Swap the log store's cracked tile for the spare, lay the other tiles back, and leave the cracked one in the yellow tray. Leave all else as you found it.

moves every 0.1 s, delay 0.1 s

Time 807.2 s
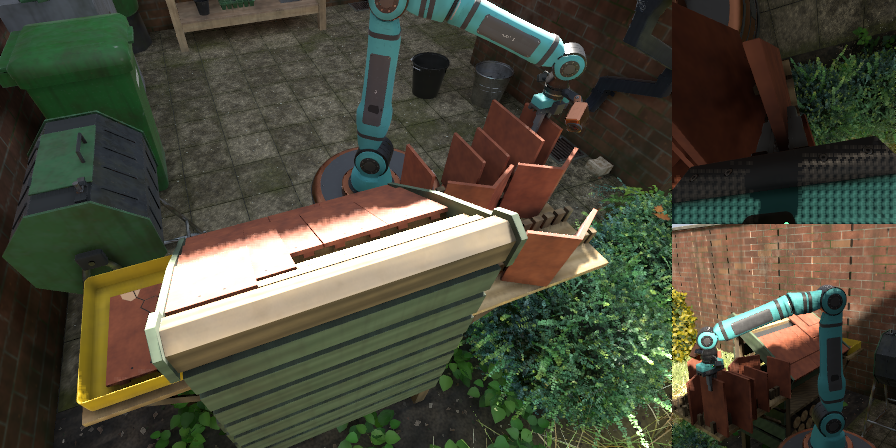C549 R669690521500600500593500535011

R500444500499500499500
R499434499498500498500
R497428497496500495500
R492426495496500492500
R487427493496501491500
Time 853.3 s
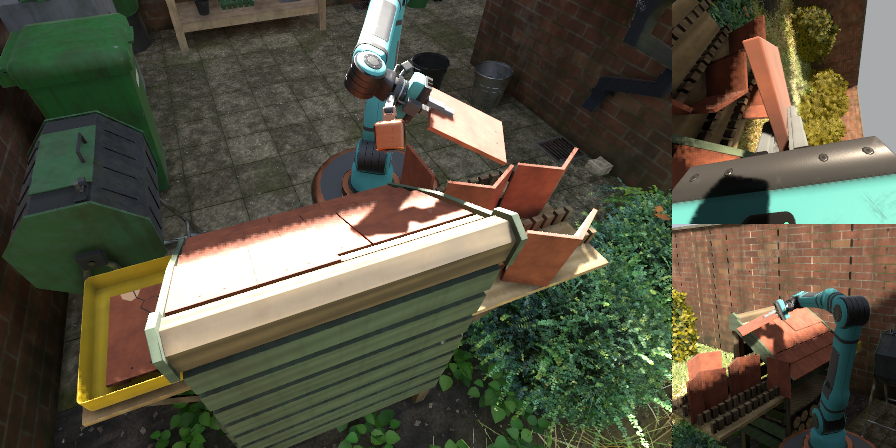C549 R572636457592535482533406488011

R459488467494516482500
R455495467494517484500
R452502466494519486500
R452510465494521488500
R453516464495522491500
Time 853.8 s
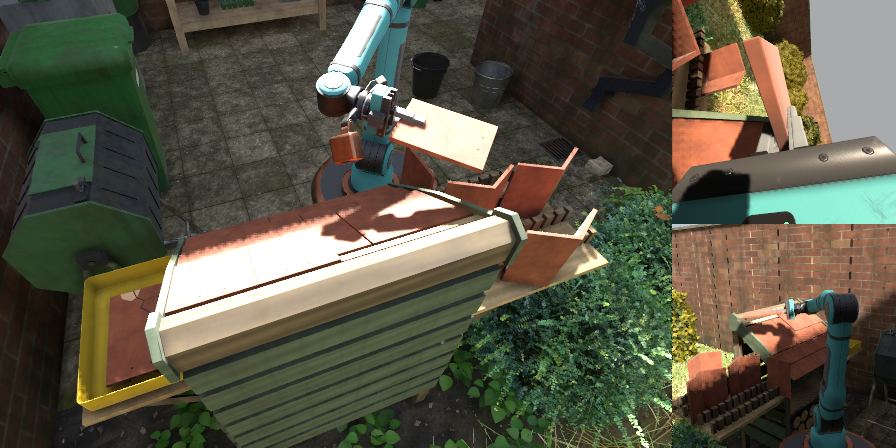C549 R551632440589507454504400493011

R456521463496522493500
R458520464495522494500
R459518464494522495500
R459515465493522495500
R459513466493522495500
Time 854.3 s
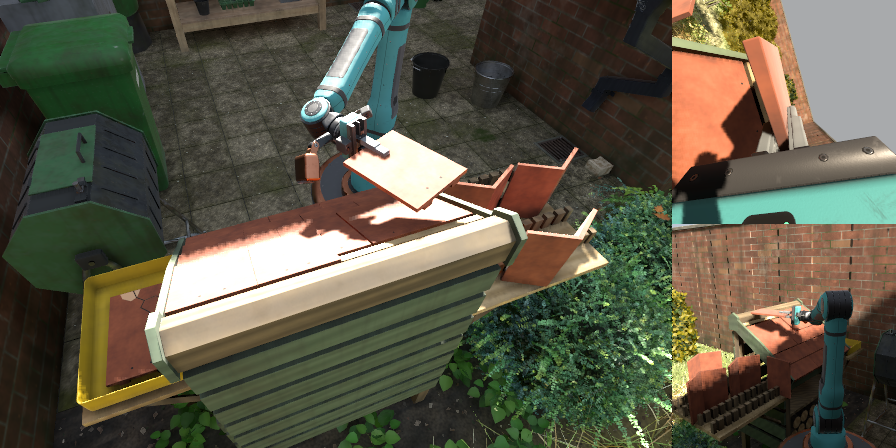C549 R529641422565493424492400502011

R462513469494521495500
R470514475496516497500
R481513482497510498500
R491511488498505499500
R498507493498503499500
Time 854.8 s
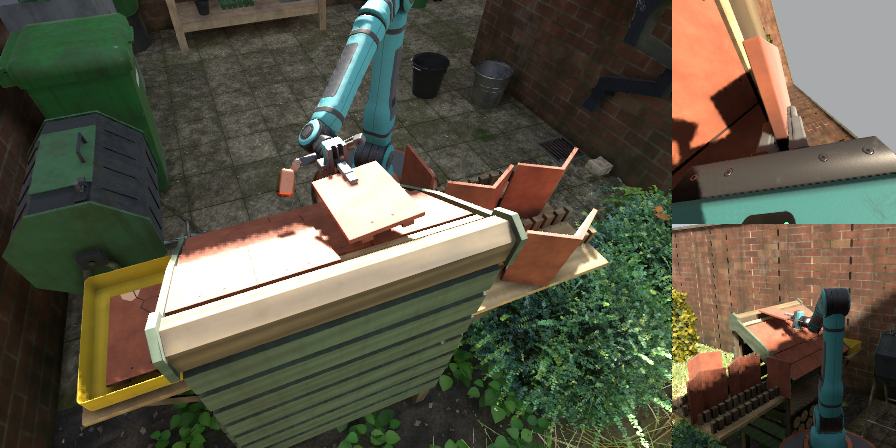C549 R512649407537485408488401511011

R501502497
hold
hold
hold
R503509496496499498500
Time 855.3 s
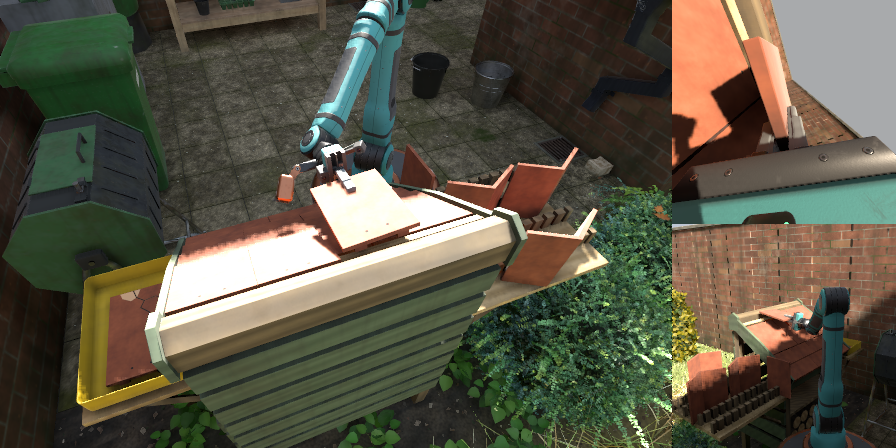C549 R512651405535485407488401512011

R505520492495499498500
R501520491
R497508494
R497502497497501503500
R500505497496502506500
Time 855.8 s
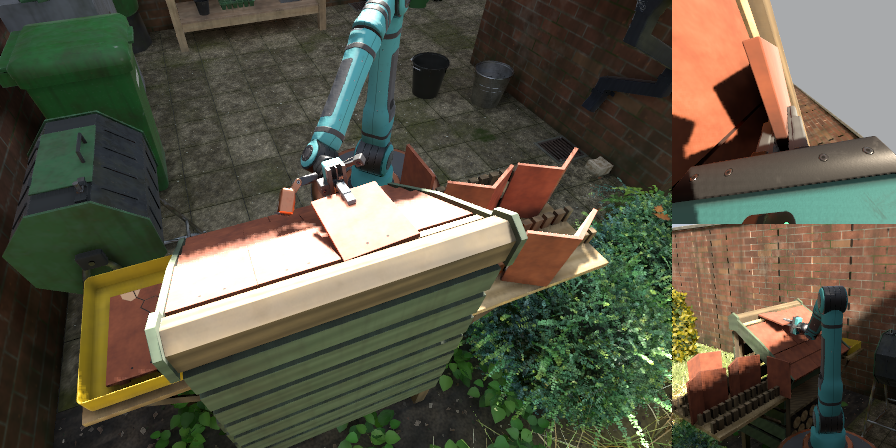C549 R512658402535482408487402514011

R502505500496501505500
R501503504499500503513
R500500508505500503500
R499501509511500504517
R498503510515500505500
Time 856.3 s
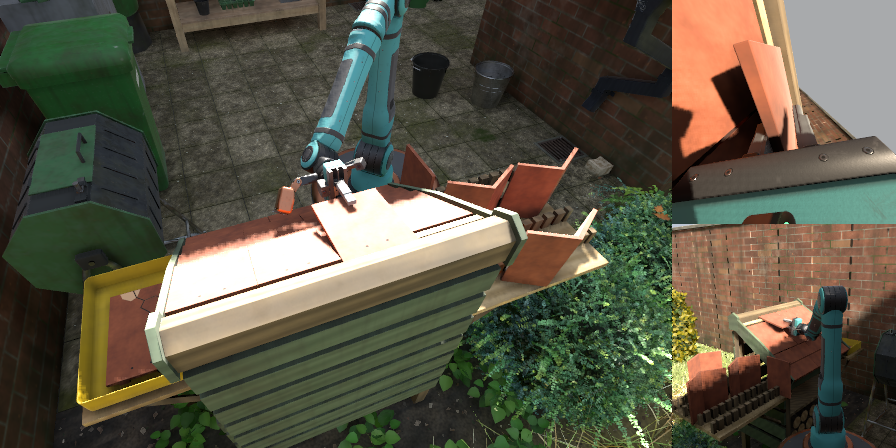C549 R512661403536487408496401512035

R496507510516500506509
R496510511516501506500
R496512511516501506503
R496513510516500506500
R497514508517500506500
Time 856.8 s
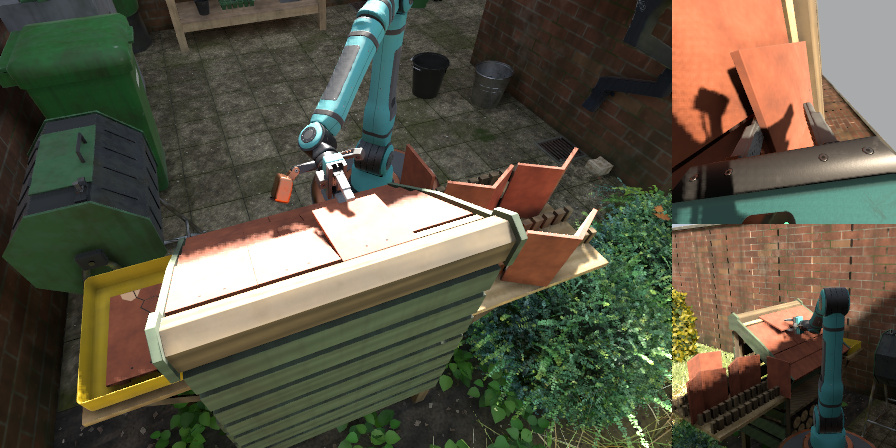C549 R511665407535513407505401488052

R498514505517500506500
R500513503517500507500
R500512501517500507500
R501510499517500507500
R501507499518500507500
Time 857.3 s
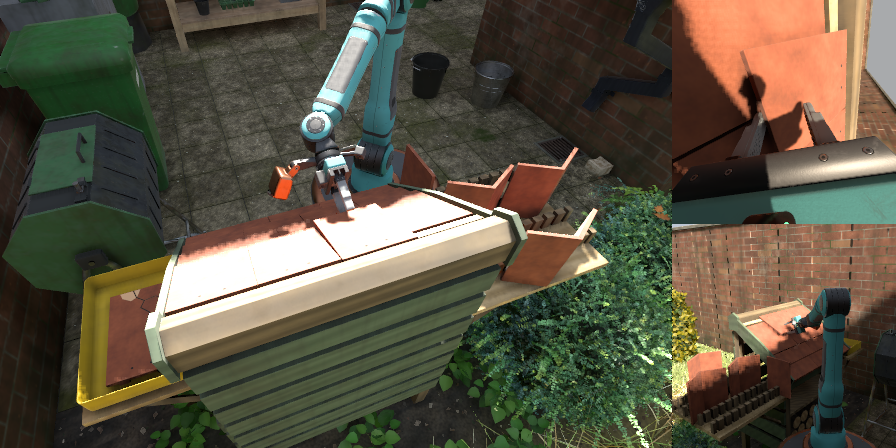C549 R510672408533542415515409461052

R501504499517500506500
R500501500511500504500
R500500500505500502500
R500498501
hold
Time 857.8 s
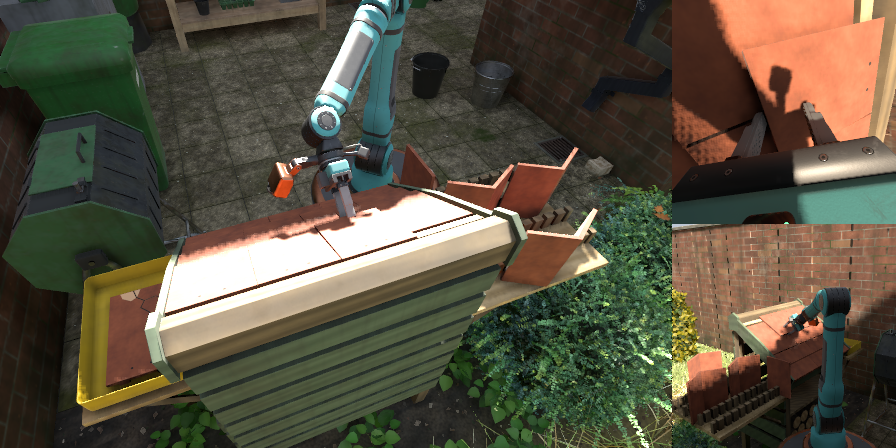C549 R510674407529560425521420444052

hold
R499499506
R496498512
R494490520
R494483525500499501490
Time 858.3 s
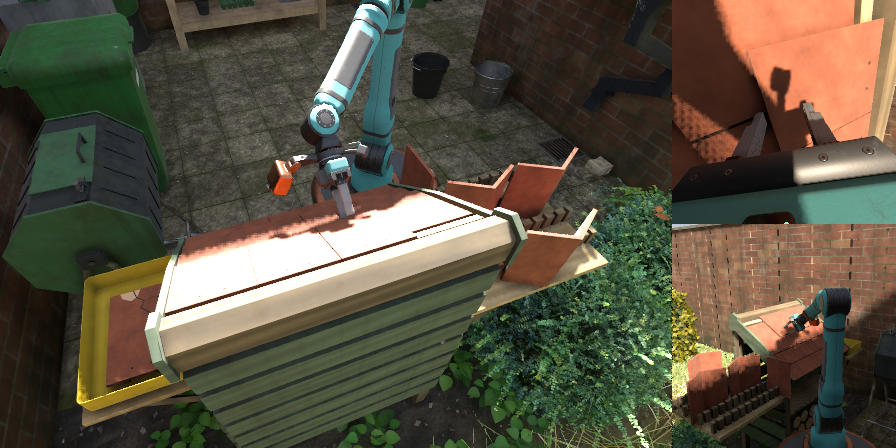C549 R509674410529559425521420445052

R503482532502493505500
R514488537504487509500
R524496537506482511500
R529503534507480512500
R531507532507479513500
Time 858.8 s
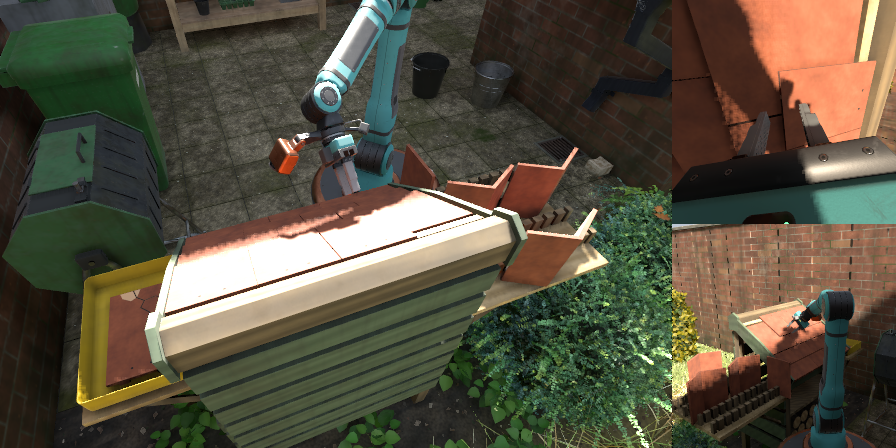C549 R514669426534567434540426446042

R532508532507479513500
R532507533507479513500
R532507534507479513500
R531507534506479513500
R531506535506479512500
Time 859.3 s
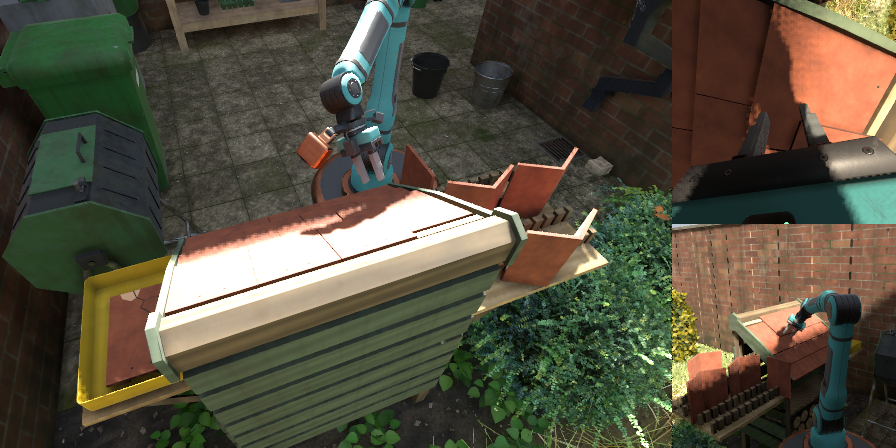C549 R529673441537581454572444458042

R531506535506479512500
R531506535507479513500
R531506535506479513500
R530506534506480513500
R530506533506480513500
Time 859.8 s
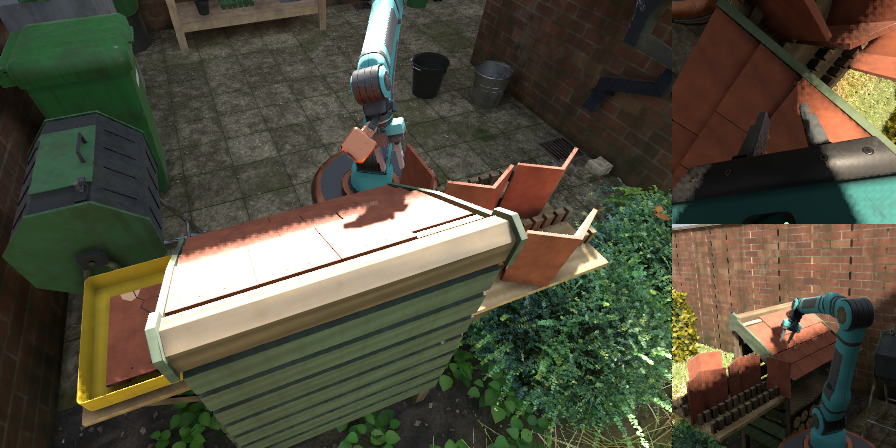C549 R543676458530592475592465483042

R529506533506480513500
R530506532506479513500
R530505531506479513500
R530505530506479513500
R529505529506480512500
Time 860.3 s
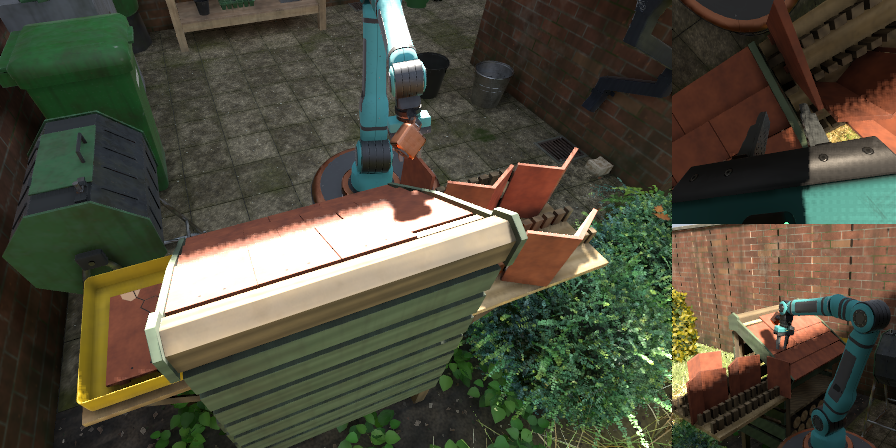C549 R557680473514599492598488514042

R524507524505484510500
R518509518504488508500
R511511511503492505500
R507511506
R503507503
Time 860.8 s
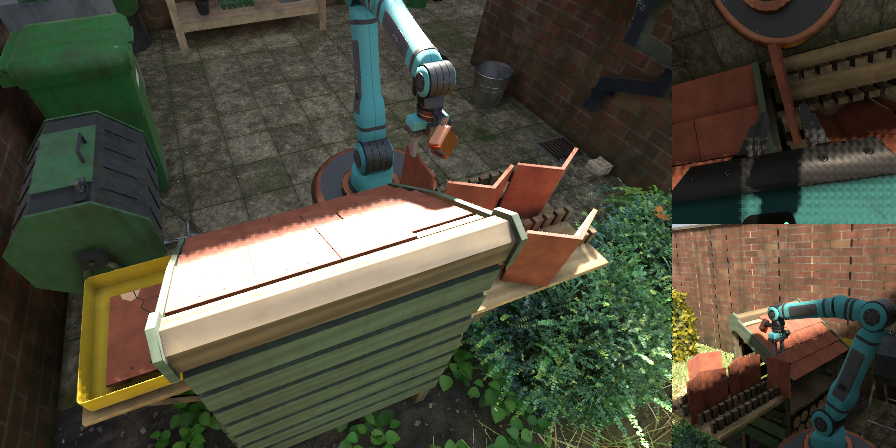C549 R566684482500600499594500535042

hold
R501499501500500500500
R501499501
hold
R501511500
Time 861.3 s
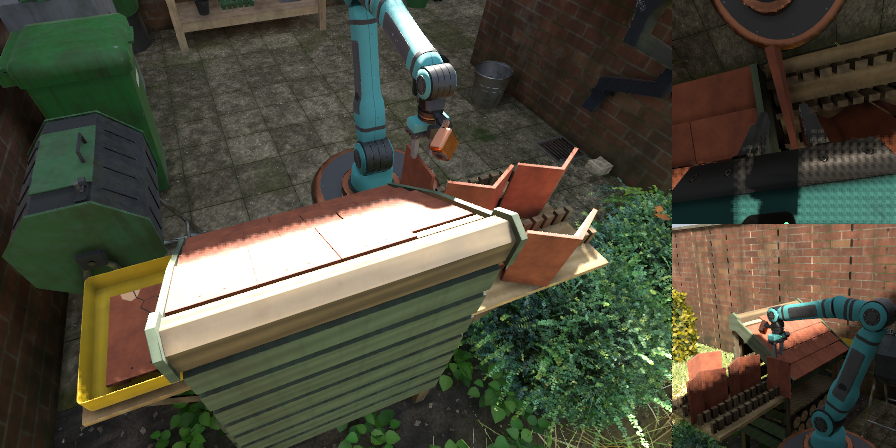C549 R567685482500600500593500536042

R501531500
R501544500500500500494
R501541500
R501529500500500500493
R501517501
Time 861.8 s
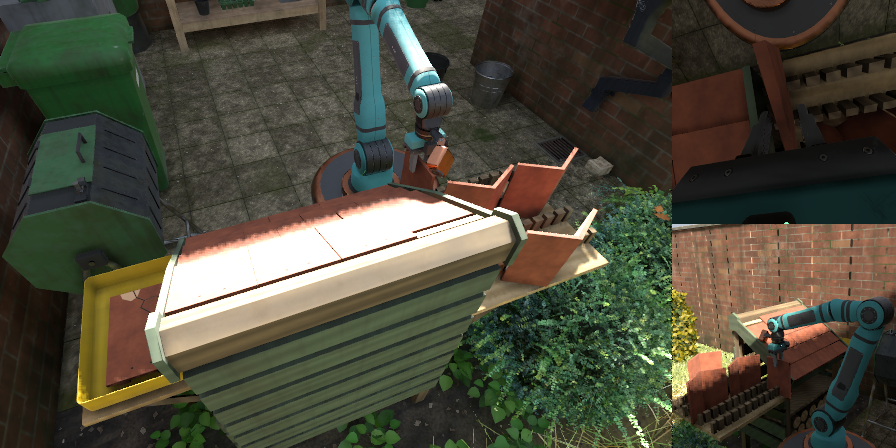C549 R567700482500600500593500535028

R500508501
R500502501
hold
R501499501500500500494
hold
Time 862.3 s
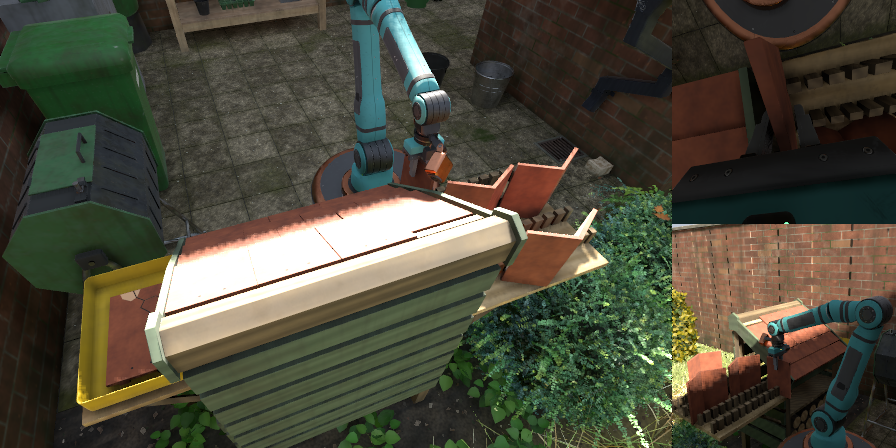C549 R567704482500600500593500535022

R500499501500500500478
hold
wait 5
R501497500
R501494500
R500484500
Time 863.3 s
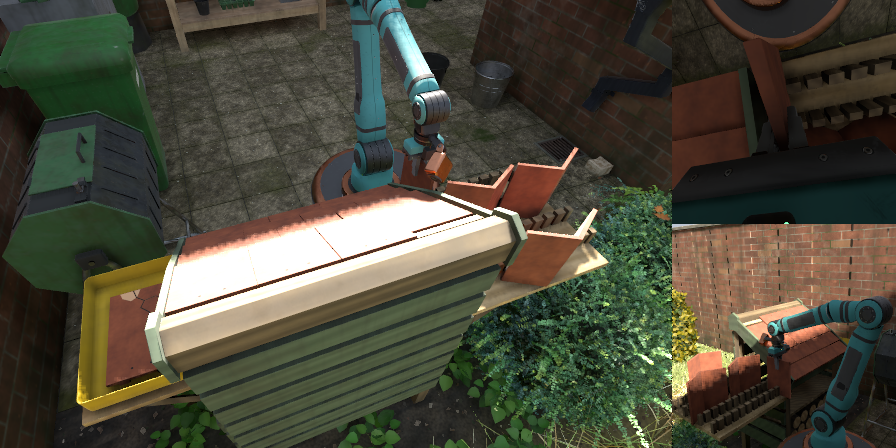C549 R567704482500600500594500535011

R500471501
R500457501
R500446501499500499500
R493439503500503495500
R486437506501507490500
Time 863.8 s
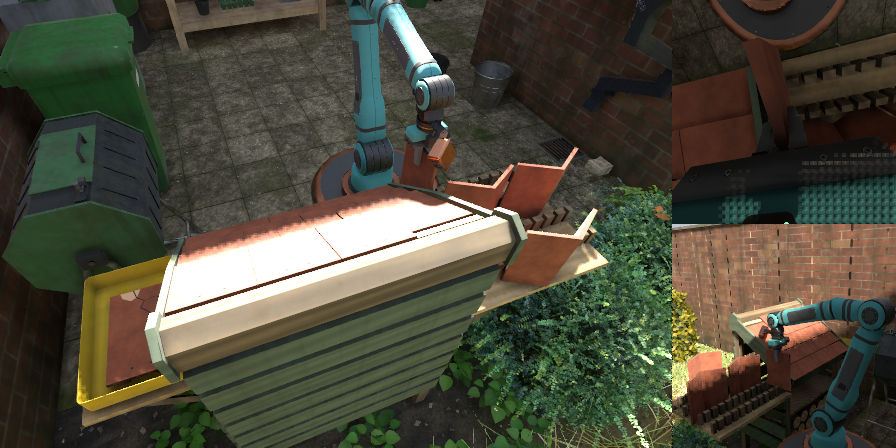C549 R567690482500600501593500536011

R484442509502510485500
R488451509502511482500
R496461507503510479500
R503469504503509478500
R509474499503508477500
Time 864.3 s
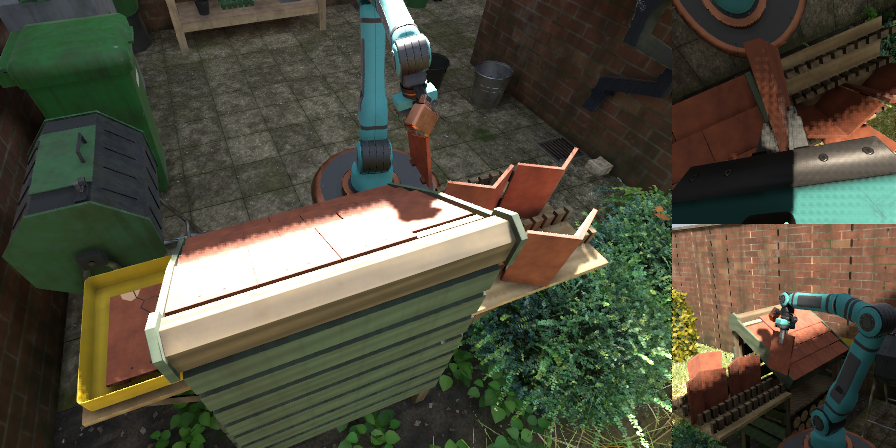C549 R562665486526596503594474521011

R512477495502507477500
R513479492501506477500
R513480488500506476500
R512480486500507476500
R510479483500507476500
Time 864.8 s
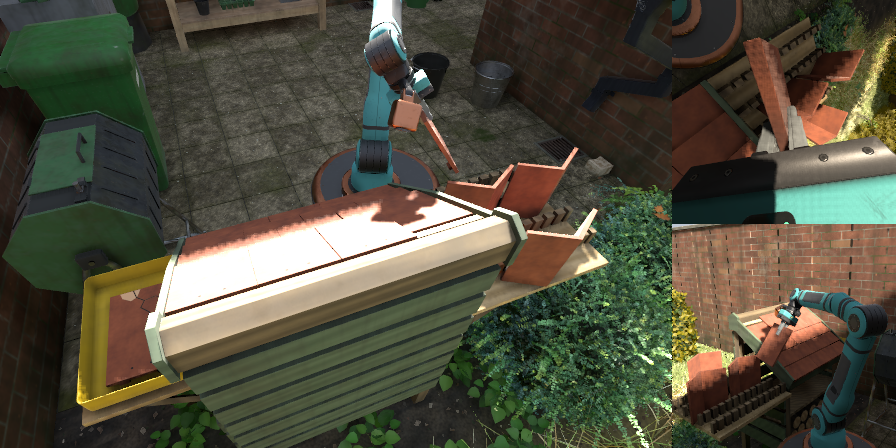C549 R567655483561579501579439510011

R507478480499507476500
R504478478498508476500
R501479476497509476500
R498479475497509477500
R494479473496510477500
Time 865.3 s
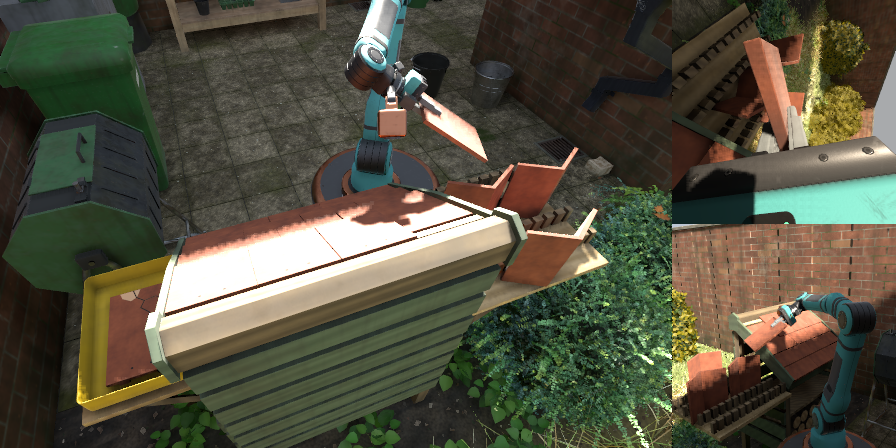C549 R570645473586549490550413503011

R491479471495511478500
R487482470495513479500
R483485469495514480500
R480489466495516481500
R478495464495518484500
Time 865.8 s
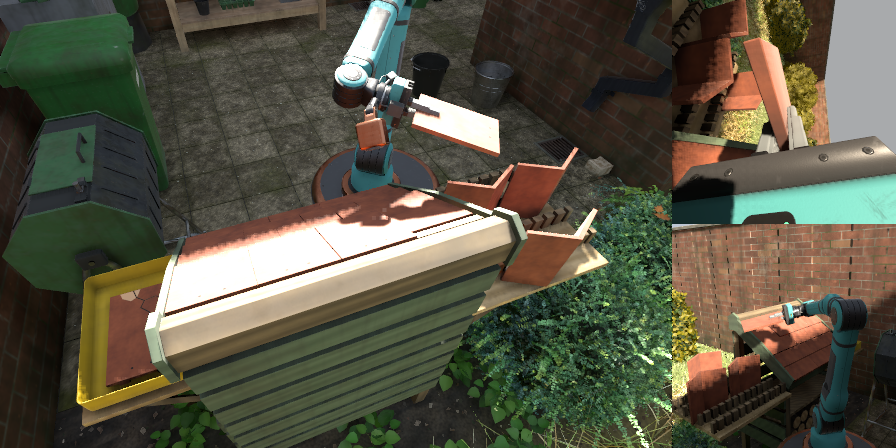C549 R565637459594516470518402503011

R479502463496521488500
R482508463495522492500
R487512464494523495500
R490513465493523497500
R493510468493523498500
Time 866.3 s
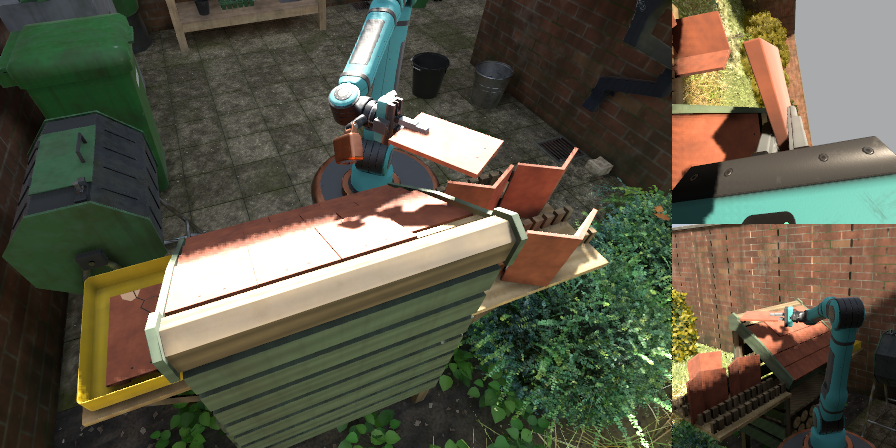C549 R556639440578497438502400508011

R493508471492522497500
R491508474493522496500
R489511476494521494500
R491514481496518495500
R494517485498513496500
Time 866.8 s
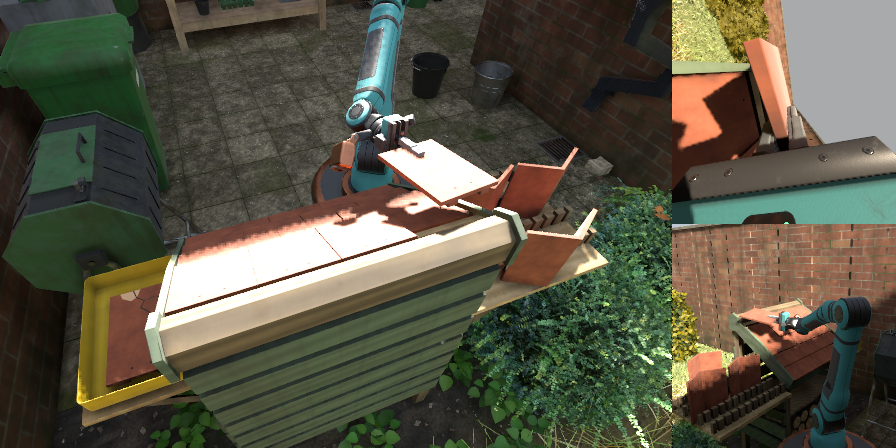C549 R551644425548486413502401517011

R498515489499507497500
R500512493499503498500
R501506497
hold
R501497501497500499500
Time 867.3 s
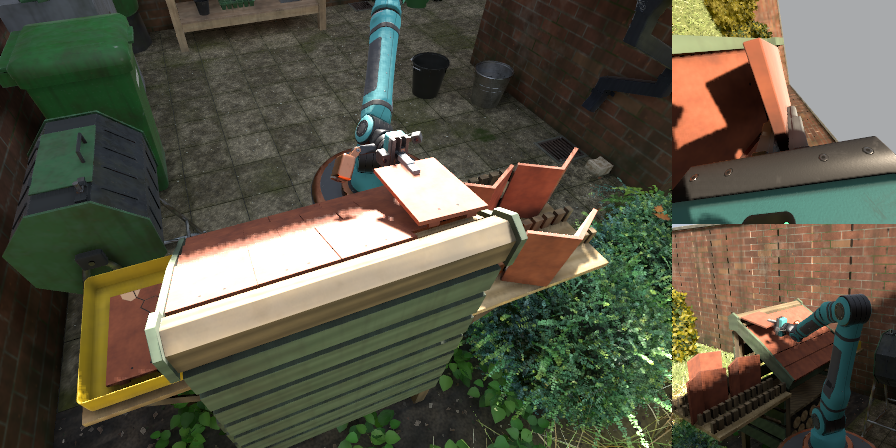C549 R549652420535485408501401516011

hold
hold
hold
R503509496497500499500
R505518493496501499500
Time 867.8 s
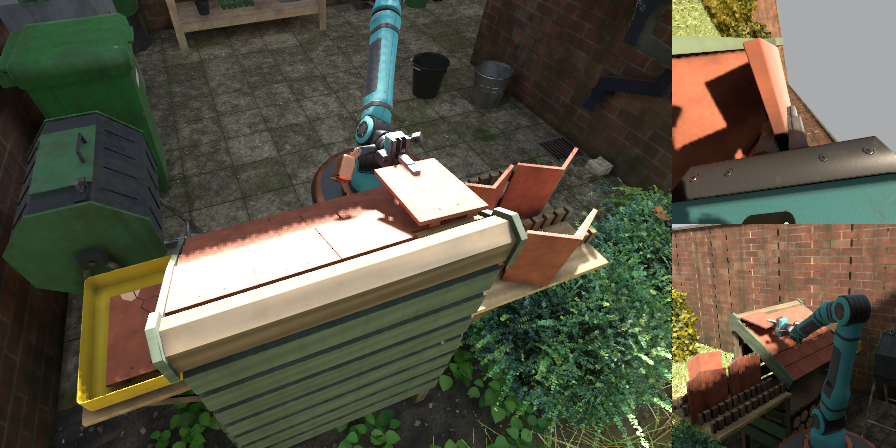C549 R549652420535484408501401517011

R507518493
R507508499498500499500
R505503500499499496500
R502506497501498493500
R499506498500498494500
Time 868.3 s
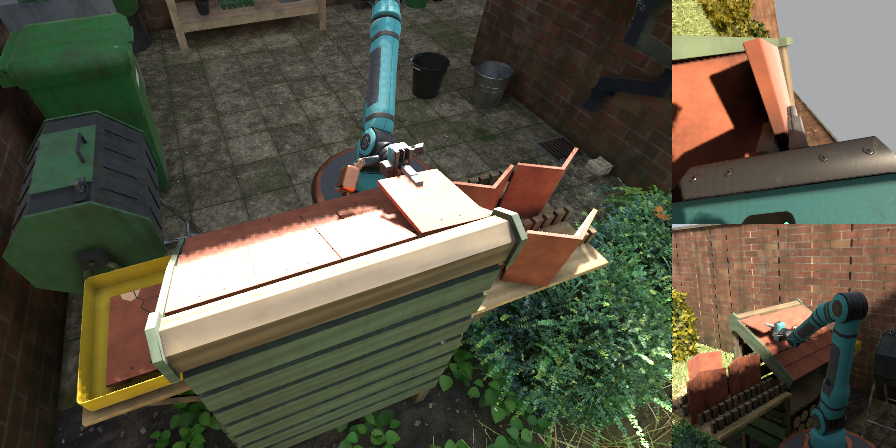C549 R552658417533482407499402519011

R497504502502499498513
R496501507506500502500
R497502508511499504526
R497504509514499505500
R496507511515500506509
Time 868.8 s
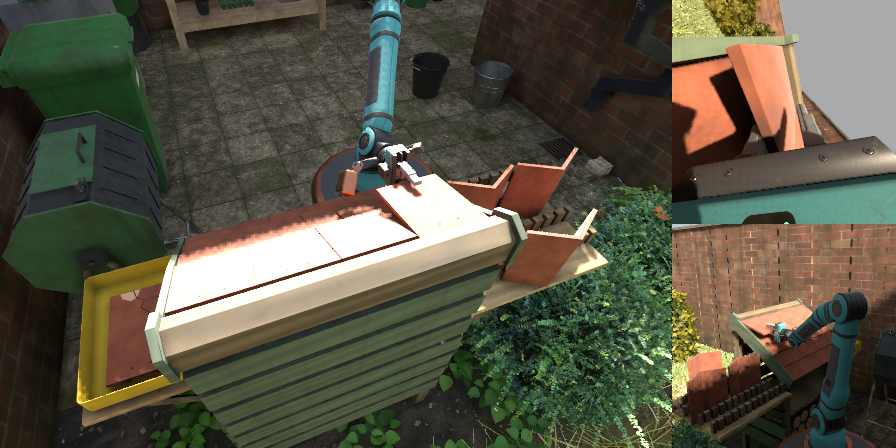C549 R551661418535489407496401510039

R495510511516500506500
R496511512516500506504
R496513509517500506500
R498513508517500507500
R498514505517500507500
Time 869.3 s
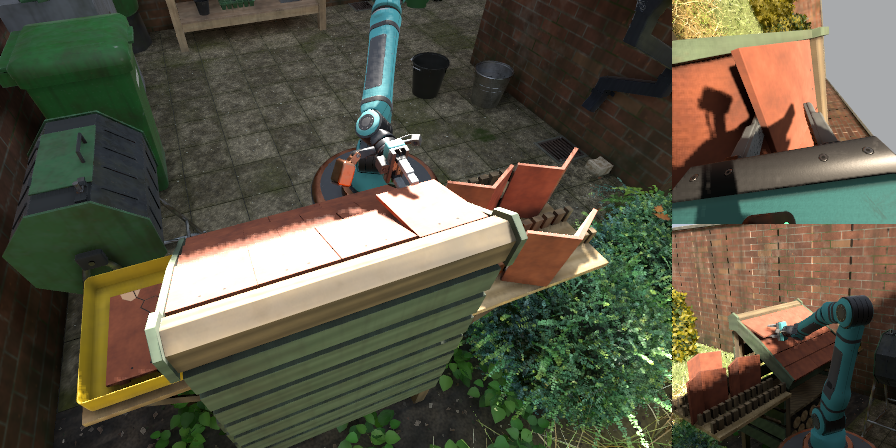C549 R549666422536516408505401485052

R499513503517500507500
R500512501517500506500
R501510499517500506500
R501508499517500507500
R501505499517500507500
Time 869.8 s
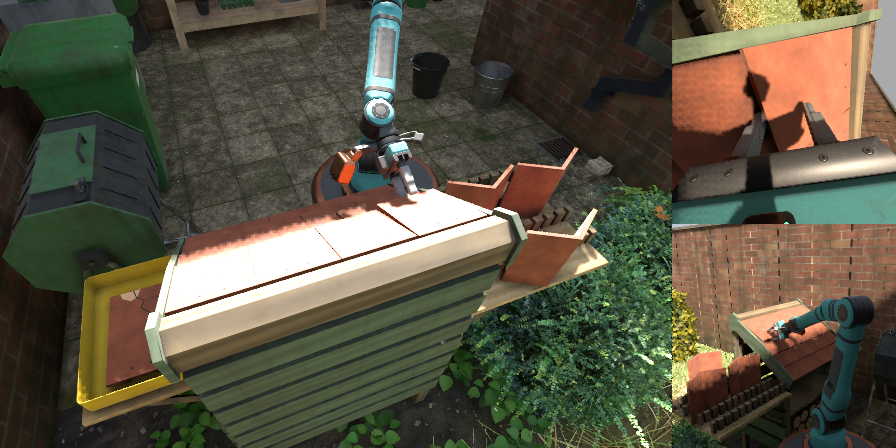C549 R549673423533544417516410458053

R500502500512501505500
hold
hold
hold
hold
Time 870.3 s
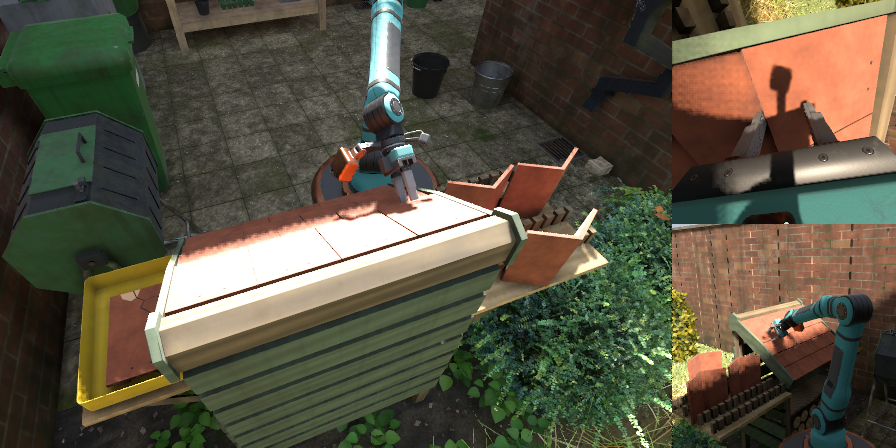C549 R549675422528560425521420444052

R498499506
R496498511
R494491519
R494483524499498500490
R503480526498491504500
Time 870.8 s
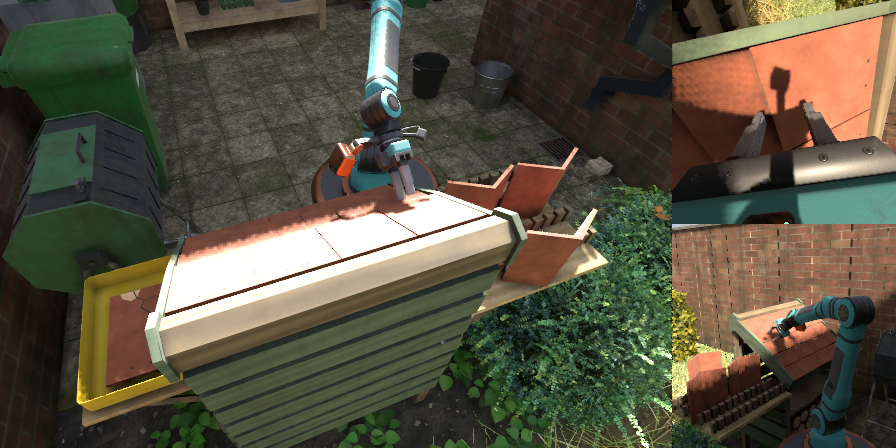C549 R547673427528559425521419445052

R513482524497484508500
R522488518497479511500
R527492513496478511500
R528495510495477511500
R528496509494477510500
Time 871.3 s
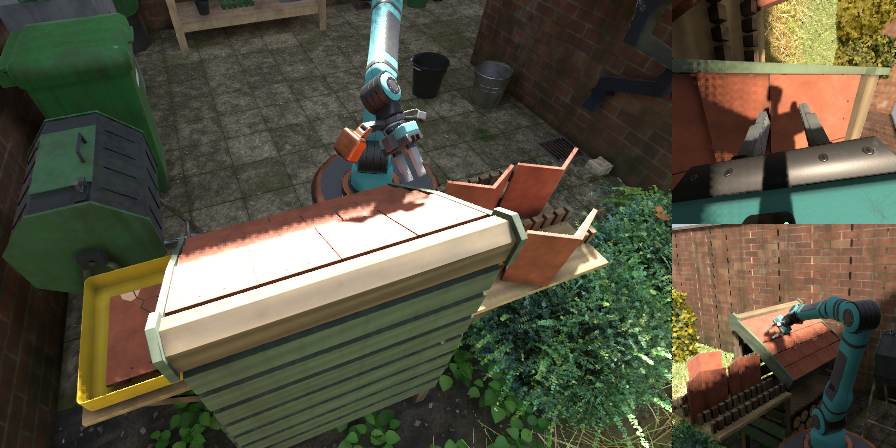C549 R555667436540560431547422459042

R528496509494477510500
R529497508493477510500
R528498509493476510500
R528499509493476509500
R527499509493477509500
